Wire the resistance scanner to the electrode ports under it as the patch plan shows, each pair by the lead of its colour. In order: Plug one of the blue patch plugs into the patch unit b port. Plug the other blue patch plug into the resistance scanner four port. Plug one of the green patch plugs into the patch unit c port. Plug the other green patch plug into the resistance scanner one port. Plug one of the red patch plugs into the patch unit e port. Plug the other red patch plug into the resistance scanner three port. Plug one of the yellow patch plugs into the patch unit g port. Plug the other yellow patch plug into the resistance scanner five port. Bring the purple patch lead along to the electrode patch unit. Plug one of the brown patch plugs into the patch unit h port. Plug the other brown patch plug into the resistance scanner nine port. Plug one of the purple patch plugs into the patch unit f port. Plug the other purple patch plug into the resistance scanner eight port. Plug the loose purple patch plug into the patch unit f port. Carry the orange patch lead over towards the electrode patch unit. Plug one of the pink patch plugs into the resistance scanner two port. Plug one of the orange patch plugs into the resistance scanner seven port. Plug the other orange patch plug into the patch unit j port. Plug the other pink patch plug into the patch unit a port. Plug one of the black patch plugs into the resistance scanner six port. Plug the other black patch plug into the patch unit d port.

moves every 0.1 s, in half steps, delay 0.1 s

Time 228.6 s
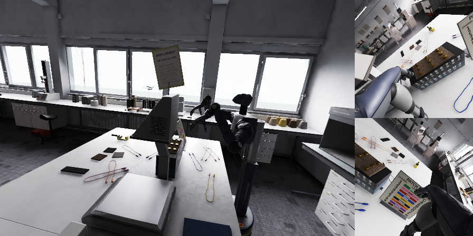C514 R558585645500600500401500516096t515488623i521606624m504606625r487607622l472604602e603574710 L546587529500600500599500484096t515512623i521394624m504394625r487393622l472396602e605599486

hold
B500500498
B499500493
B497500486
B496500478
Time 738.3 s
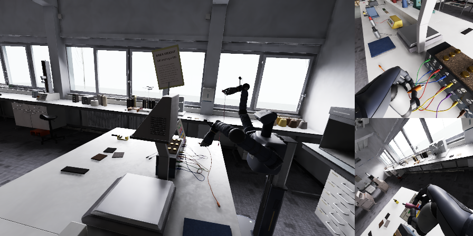C514 R617516632411538475477510597002t518534606i519557608m507544564r490543557l478541552e686568650 L557625537466584541537472589001t518466606i518444608m507455562r490457556l478458551e593570460

L505580589515490495500e471554576
L503578587515488495500e475560575
L485574583519486492500e483560571
L466568579520484489500
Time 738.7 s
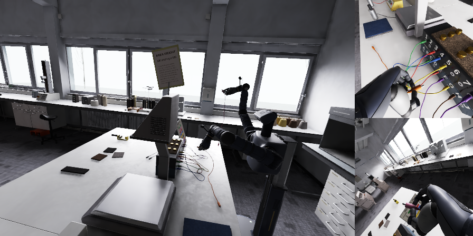C514 R617517633411538475477510597002t518534606i519557608m507544564r490543557l478541552e686568650 L557642557466581547528461588001t518466606i518444608m507455562r490457556l478458551e587582477

L443554568520484488500
L430538554518484488500
L430522534513490493500
L437510520508496498500e500536529
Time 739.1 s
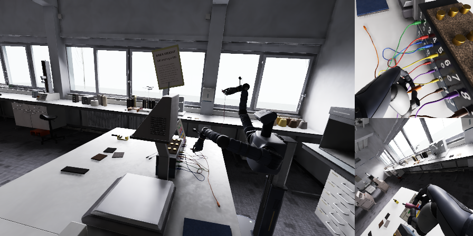C514 R617517633411538475477510597002t518534606i519557608m507544564r490543557l478541552e686568650 L545653571467578553513448584001t518466606i518444608m507455562r490457556l478458551e586594491

L441502511e500536529
L446500508e504534526
L458500505e503526524
L470500504500500500500e506514519
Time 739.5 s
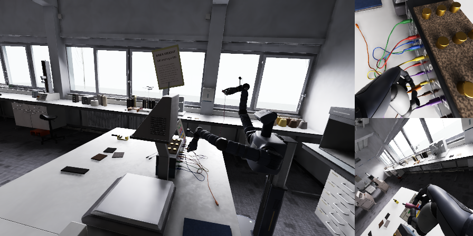C514 R617516633411538475477510597002t518534606i519557608m507544564r490543557l478541552e686568650 L533654574467577555512446583001t518466606i518444608m507455562r490457556l478458551e586602497

L484500501t501492497i502508495l500500499e503508514
L496498501t500495498i501506497
Lt500496498i501505497
Lm500500501l500500501
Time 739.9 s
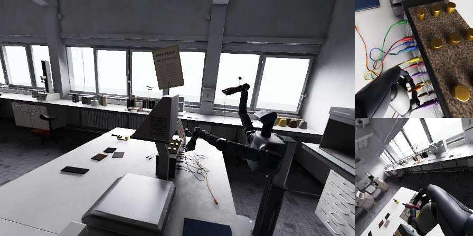C514 R617516633411538475477510597002t518534606i519557608m507544564r490543557l478541552e686568650 L530654575467577555512446583001t517466606i519444608m507455562r490457556l478458550e587604500

hold
hold
L500502502501504504500
L503504503501508506500
L505506505501508506500
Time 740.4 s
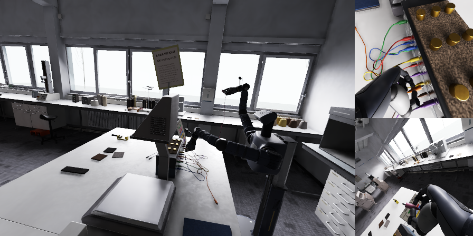C514 R617516633411538475477510597002t518534606i519557608m507544564r490543557l478541552e686568650 L530654575466576555513446583002t517466606i519444608m507455563r490457556l478458551e587604500

L505506505501508504500
L499504504500506502500
L490502502
L490500502
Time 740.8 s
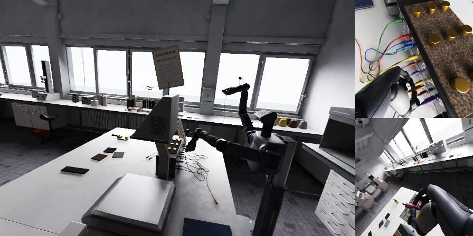C514 R617516633411538475477510597002t518534606i519557608m507544564r490543557l478541552e686568650 L530655576467575558520446582002t517466606i519444608m507455563r490457556l478458551e586604498

L492498502
hold
hold
L500500500
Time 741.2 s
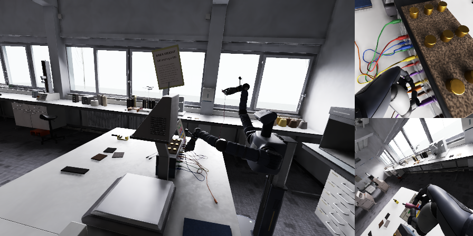C514 R617516633411538475477510597002t518534606i519557608m507544564r490543557l478541552e686568650 L529655577467575558520446582002t517466606i518444608m507455563r490457556l478458551e587605500

hold
Lt501495498i501506497m500500501r499501501
L498498498t501492496i502509495
L495494497t501490496i502510494
L493492497t501490495i502511494m500500499r500499499
L491494498
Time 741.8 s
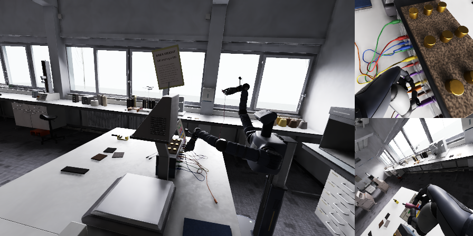C514 R617516633411538475477510597002t518534606i519557608m507544564r490543557l478541552e686568650 L528655576467575558520446582001t518466606i519444608m507455564r489458557l478458552e587605500

L490496500t501490495l500500499
L490498500
L486498501t502488494i503513492
L482500502t502486493i503515490
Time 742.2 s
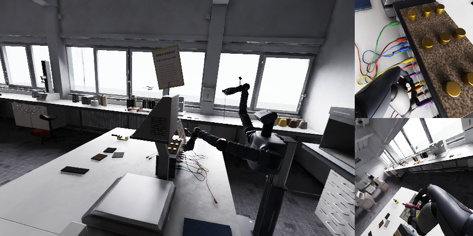C514 R618516633411538475477510597002t518534606i519557608m507544564r490543557l478541552e686568650 L527654576468575558520446582001t517465606i518444608m507455563r490457556l478458551e587605501

L482500502t504484492i504516489
L480500500t505482490i504518487
L480500500t506480489i505520485
Lt505479487
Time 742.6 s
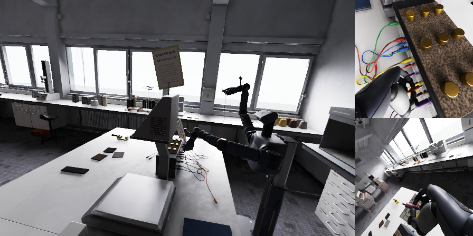C514 R618516632411538475477510597002t518534606i519557608m507544564r490543557l478541552e686568650 L526654577468575558520446582000t515465606i518444608m507455563r490457556l478458551e588605502

L487498499
L493498497
hold
hold
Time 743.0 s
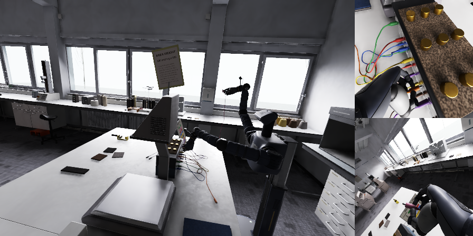C514 R618516633411538475477510597002t518534606i519557608m507544564r490543557l478541552e686568650 L526654577467575558520446582000t515465606i518444609m507455563r490457556l478458551e587605502

hold
hold
hold
L503500497
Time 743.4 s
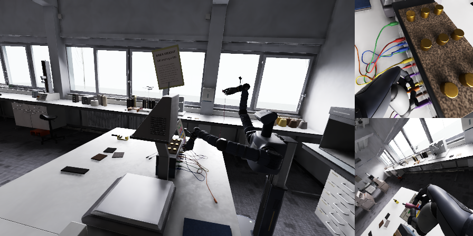C514 R618516633411538475477510597002t518534606i519557608m507544564r490543557l478541552e686568650 L526654576467575558520446582000t515464606i518444609m507455563r490457556l478458551e587605502

L513500495
L521502495t504481488i504519486
L523500495t503485492i503515490m500499499r500500499
L518498496t503490495i503511493m500499498l500499499
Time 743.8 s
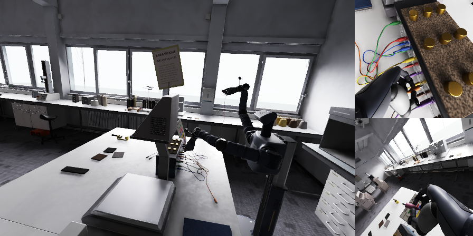C514 R617517633411538475477510597002t518534606i519557608m507544564r490543557l478541552e686568650 L528654576467575558520446582000t516465606i519444609m507455563r490457556l478458551e586604499

Li502511494m500500499
Ll501500500
Li494509495
hold
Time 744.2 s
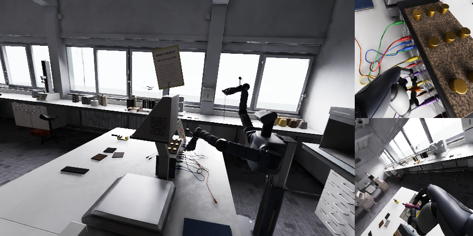C514 R617516633411538475477510597002t518534606i519557608m507544564r490543557l478541552e686568650 L530654575467575558520446582000t515465607i524445608m507455562r490457555l477458550e586604497

hold
hold
hold
hold
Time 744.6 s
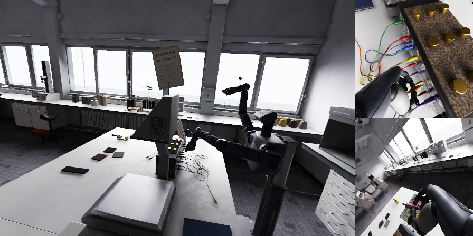C514 R617516633411538475477510597002t518534606i519557608m507544564r490543557l478541552e686568650 L530654575467575558520446582001t516465606i518444609m507455562r490457555l478458550e586604497

hold
hold
L502498500
hold
hold
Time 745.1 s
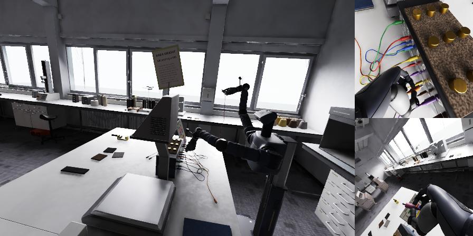C514 R617516633411538475477510597002t518534606i519557608m507544564r490543557l478541552e686568650 L531654576467575558520446582001t516465606i518444609m507455562r490457555l478458550e586604497

hold
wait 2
L510500498
L523500495
L537498490
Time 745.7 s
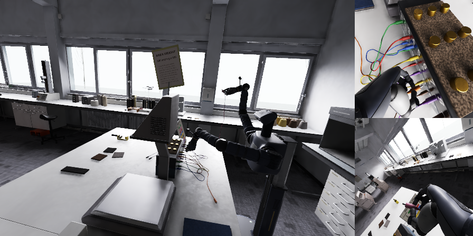C514 R617516633411538475477510597002t518534606i519557608m507544564r490543557l478541552e686568650 L532654575467575558520446582001t516465606i518444609m507455562r490457555l478458550e586603497

L546496488
L551496489
L551498491500500500500
L557498490498504500500t501490494i502510493m500500501
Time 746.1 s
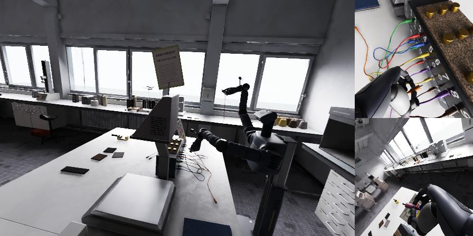C514 R617516633411538475477510597002t518534606i519557608m507544564r490543557l478541552e686568650 L542653573467575558520446582001t516465606i518444609m507455562r490457555l478458550e584602491

L563500488497512503500t501489494i502511493
L571502489491526506500t502487493i503513491
L575506488486540509500t502484492i503515490
L567508489484550512500t503482490i504517488
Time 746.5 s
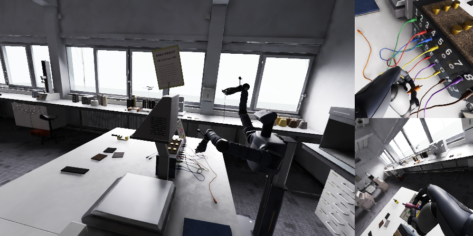C514 R617516633411538475477510597002t518534606i519557608m507544564r490543557l478541552e686568650 L557654571472576559533451580001t516465606i518444609m507455563r490457555l478458550e583599486

L560510493483554514500t503481488i504518486
L554514494481556516500t503479487i504520485
L550518495481556516500
L550522495485556516500
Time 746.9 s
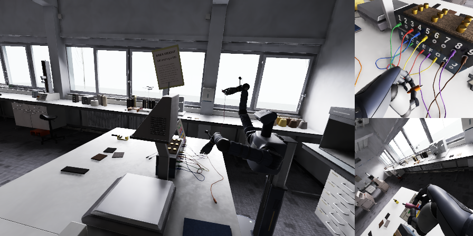C514 R617516633411538475477510597002t518534606i519557608m507544564r490543557l478541552e686568650 L570657569487582556569467565000t516465606i519444609m507455563r490457555l478458550e583596481

L548528496487556517500
L546538496488556519500t503483490i504517488
L546546496490556521500
L546552494494556520500t503484490
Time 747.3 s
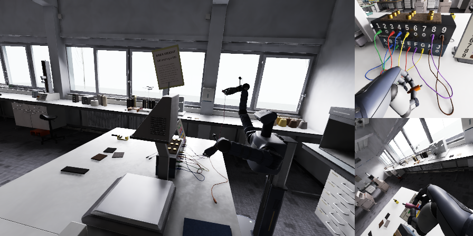C514 R617516633411538475477510597002t518534606i519557608m507544564r490543557l478541552e686568650 L581664568498586551593483532000t516465606i518444609m507455563r490457555l478458550e583596479

L542554495496554519500t502486492i503515490
L536558496496546517500t502485491
L528560496497536515500t503483490i504517488
L516550499500522508500t503485491i503515490
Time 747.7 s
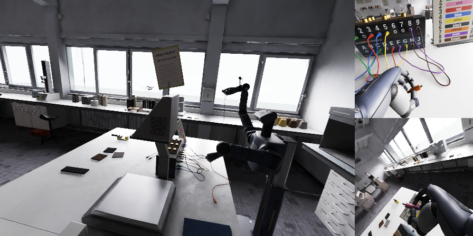C514 R617516633411538475477510597002t518534606i519557608m507544564r490543557l478541552e686568650 L590676567504588547600498495000t516465606i519444609m507455563r490457555l478458550e582600477

L506538501t502489494i502511493m500500499e500522508
L500528500500500500500t501490495
L500520500
Li499510494m500500501
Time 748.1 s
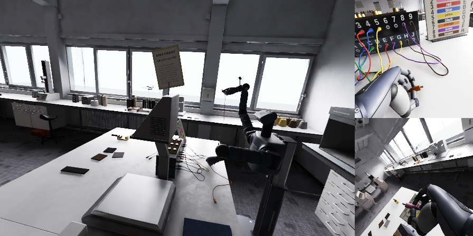C514 R617517633411538475477510597002t518534606i519557608m507544564r490543557l478541552e686568650 L591684567505588547599500489001t516465606i521444609m507455562r490457555l478458550e581606478

L500502498
Lt503488493i500512493
Lt504485492i503514491
L500502500t503488494i503512493
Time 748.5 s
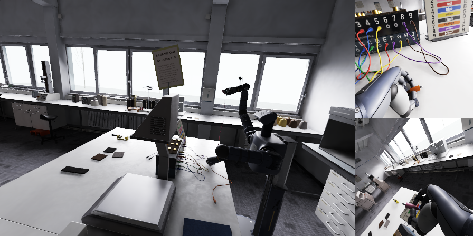C514 R617516633411538475477510597002t518534606i519557608m507544564r490543557l478541552e686568650 L591685567505588547599500489001t515465606i518444609m507455563r490457555l478458550e581606478

Lt501496498i501504498
L500500502t500501500i500499500
Lt500502500i500498500
Lt499504501i499497499
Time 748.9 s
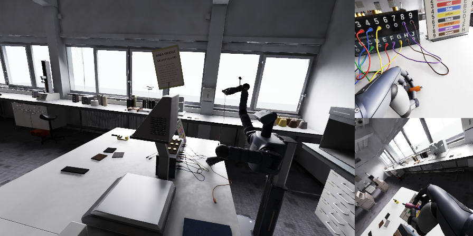C514 R617516633411538475477510597002t518534606i519557608m507544564r490543557l478541552e686568650 L591685567505588547599500489002t515466606i518443609m507455563r490457555l478458550e581606478

Lt499505501i499496499
L500496498t500508501i499492499m500501505r500502504l501502502
L504472489t502503500m500501506r500501503l501502505
L510448479m500500506r500502507
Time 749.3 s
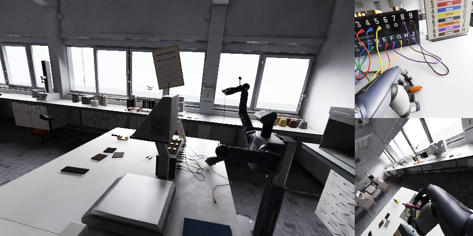C514 R617516633411538475477510597002t518534606i519557608m507544564r490543557l478541552e686568650 L591684567505588547599500489012t515473607i518436608m507456566r490458557l478459551e581606478

L515442466t502498499i500499500m499500506r500501504l500501506
L518450459m499501505
L511470473r500500502l500500504
Lm500500502r500500502
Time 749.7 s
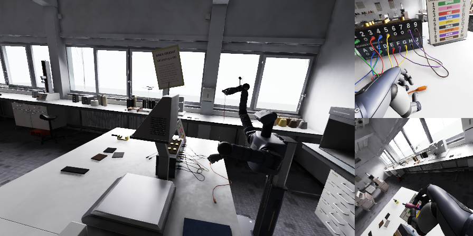C514 R617516633411538475477510597002t518534606i519557608m507544564r490543557l478541552e686568650 L594673560505588547599500489012t517472606i517434608m506457573r490459562l478461558e582598471

L500500500r500500502
Lr500500502
hold
hold
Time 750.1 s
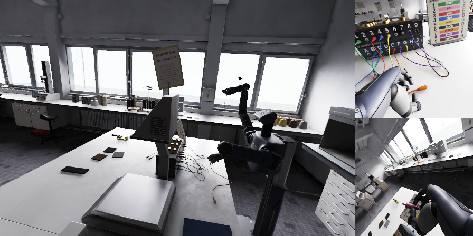C514 R617517633411538475477510597002t518534606i519557608m507544564r490543557l478541552e686568650 L595672559505588547599500489012t517472606i517434608m506456574r490459565l478461560e582597470

L484528520500508500500r500500501
L470554539500516500500
L479556535500512500500
L494542522
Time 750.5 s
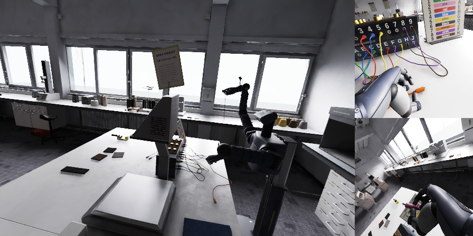C514 R617516633411538475477510597002t518534606i519557608m507544564r490543557l478541552e686568650 L591679564508588546598500483012t517472606i517434608m506456574r490459566l478460560e582601472

L502528508e497542505
L504520501e497538497
L502512498e500522498
L500508498e499510496
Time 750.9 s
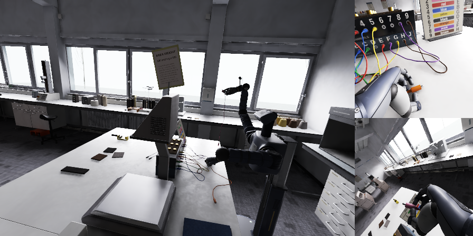C514 R617516633411538475477510597002t518534606i519557608m507544564r490543557l478541552e686568650 L591685566508588546598500482012t517472606i517434608m506456574r490459566l478460560e581609473

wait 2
Li500501500
hold
Lt500496500i500504500
L500502500i500505500
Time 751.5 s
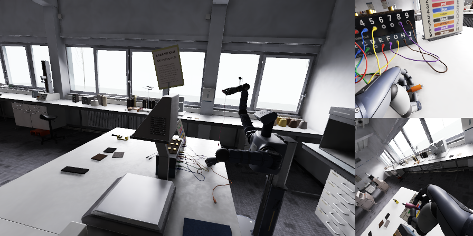C514 R617516633411538475477510597002t518534606i519557608m507544564r490543557l478541552e686568650 L591685566508588547598500482011t518472606i518434608m506456574r490459566l478460560e581610473

Lt500496500
L500500502i501505500
Lt500498500i501505500
hold
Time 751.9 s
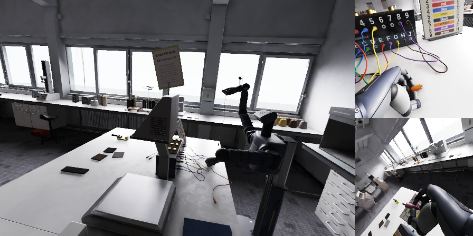C514 R617516633411538475477510597002t518534606i519557608m507544564r490543557l478541552e686568650 L591685566508588547598500482005t518468606i518439608m506456574r490459566l478460560e581610473

Li499500500
Lt500498499i500502499m500500499r500500499l501500499
Lt500495498i501506497m500500497r500500497l501500497
L500490498t501493496i502509495
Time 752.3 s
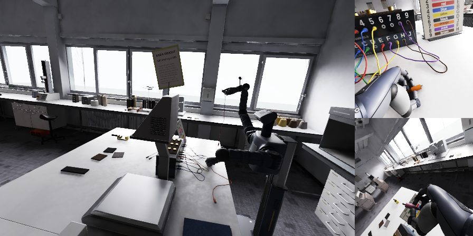C514 R617516633411538475477510597002t518534606i519557608m507544564r490543557l478541552e686568650 L591685566508588547598500482003t518467606i518441608m506456574r490459566l479460560e581610473

L500478498t500494497i501506496m500500497r500500497l501500497
L500460500t500495499i500504499m500500497r500500497l500500498
L500454500t500497499i500503499m500500497l500500498
L500468500m500500497r500500497l500500498
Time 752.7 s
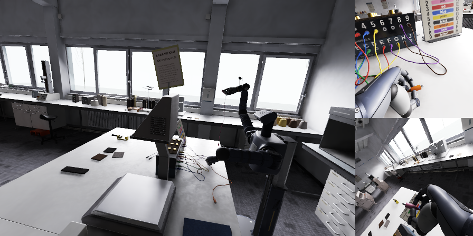C514 R617516633411538475477510597002t518534606i519557608m507544564r490543557l478541552e686568650 L591681566509588547598500482001t518466606i519443607m506456570r490460562l479460556e581607472

Li501504498m500500497l500499498
Lm500500497r500499497l500499498
hold
Lm500499498l500499498
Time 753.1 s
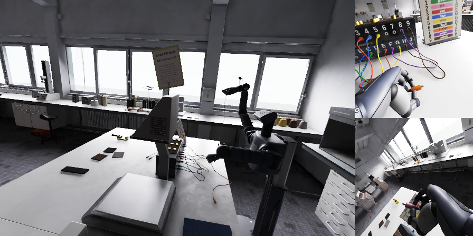C514 R617516633411538475477510597002t518534606i519557608m507544564r490543557l478541552e686568650 L591677566508588546598500482001t518466606i519443608m506456566r490459559l478460553e581604472

Lr500499499
L498490500500494498500
L492472500501482494500
L482450502501468487500
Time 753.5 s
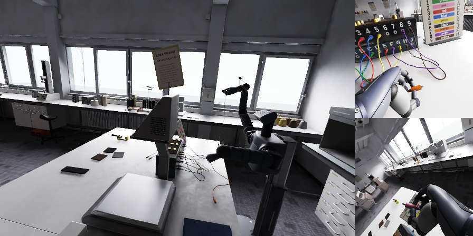C514 R617516633411538475477510597002t518534606i519557608m507544564r490543557l478541552e686568650 L590675566508588547599499485002t518466606i519443608m506455564r490458557l478459552e581604472

L474430504501454484500
L464428504502446481500t501496498r499499499
L452444504504444479500t501495498i501505498m500500499e506474517
L438464507508444480500t501494497i501506497e504488518
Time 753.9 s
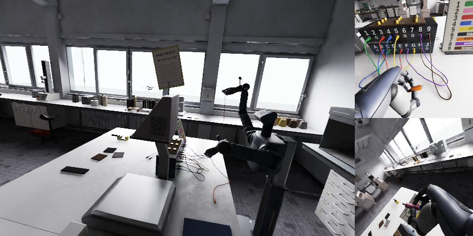C514 R617516633411538475477510597002t518534606i519557608m507544564r490543557l478541552e686568650 L584662567502587550597486520002t518466606i519443608m506455564r490458557l478459551e582597474

L426480508510444481500t501493497i501507497
L420490507513444483500t501492496i501508496
L418492508513444483500t501491496
L422492507511444483500
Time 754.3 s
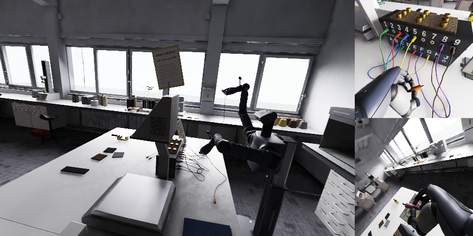C514 R617516633411538475477510597002t518534606i519557608m507544564r490543557l478541552e686568650 L567657569492583556577470556001t518466606i519444608m506455563r490457556l478458551e583597478

L426492508513444483500
L438490507513444485500
L456488505515444486500
L466488503516446488500
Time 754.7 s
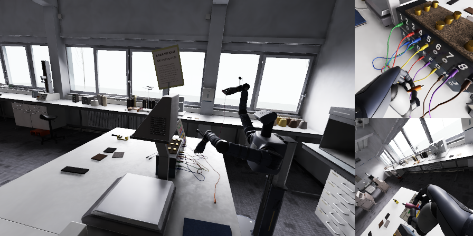C514 R617516633411538475477510597002t518534606i519557608m507544564r490543557l478541552e686568650 L552655571478579557543455579001t518465606i519443608m506455563r490457556l478458551e583601485

L464488504514450489500
L459492507510462492500
L453498510505482497500
L449502509
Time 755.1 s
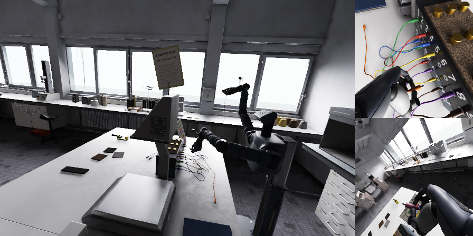C514 R617516633411538475477510597002t518534606i519557608m507544564r490543557l478541552e686568650 L543653572466576555512446583001t518465606i519443608m506455563r490457556l478458551e584602491

L449502509t501493496i501507496m500500499l500500499
L457502507t501496498i501504498r500499499
L467502507t501495497i501505497
L479500505t501496498i501504498
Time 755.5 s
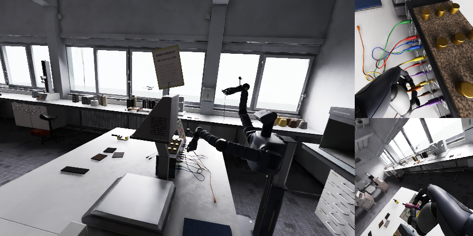C514 R617516633411538475477510597002t518534606i519557608m507544564r490543557l478541552e686568650 L532654574466576555512446583002t518466606i519443608m506455562r490457556l478458551e586604497

Lt501497498
Lm500500501l501500501
Li500504498r500501501
hold
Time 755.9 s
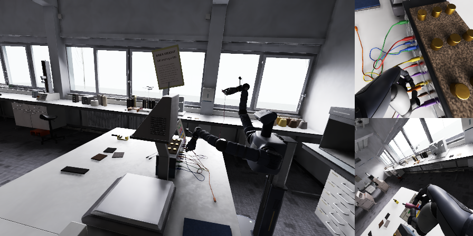C514 R617516633411538475477510597002t518534606i519557608m507544564r490543557l478541552e686568650 L530654575465576555512446583002t518466606i519443608m506455563r490457556l478458551e587604499

L496500501
L490498502
L487500505
L487500505
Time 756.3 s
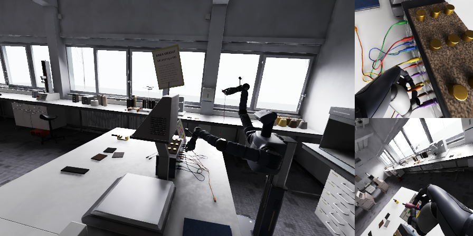C514 R617516633411538475477510597002t518534606i519557608m507544564r490543557l478541552e686568650 L529654575465576555512446583002t518466606i518443608m506455563r490457557l478459551e587604500

L490500502
L492498500
L494498499
hold
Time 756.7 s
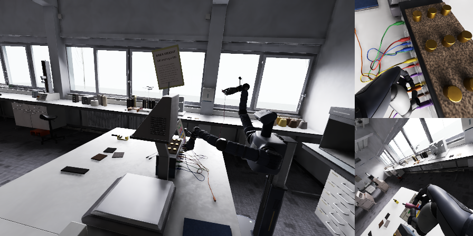C514 R617516633411538475477510597002t518534606i519557608m507544564r490543557l478541552e686568650 L527654576466576555513446583002t518466606i518443608m506455563r490457557l478459551e588605503

L498500500
hold
hold
hold
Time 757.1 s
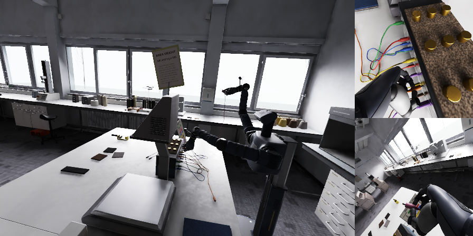C514 R617516633411538475477510597002t518534606i519557608m507544564r490543557l478541552e686568650 L527654576465576555513446583002t518466606i518443608m506455563r490457557l478459551e588605503

L496500499500500498500t500494498i501507497m500500501
L492500500t501492496i502509495
L490500502t501489495i502511494
L488500503t502487493i503513492m500500499
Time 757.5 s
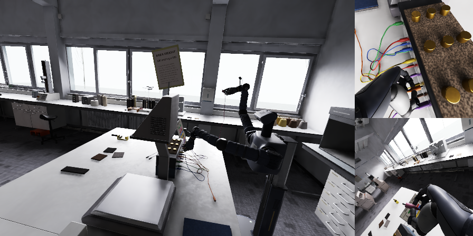C514 R618516633411538475477510597002t518534606i519557608m507544564r490543557l478541552e686568650 L526653576466576555512446583001t517465605i519443608m506455564r490457557l478459551e588605504

L486502503t502485492i503515491r500499499
L484502503t503483491i504517489
L482500504t504482490i504518488
L480500502t504481489i504519487
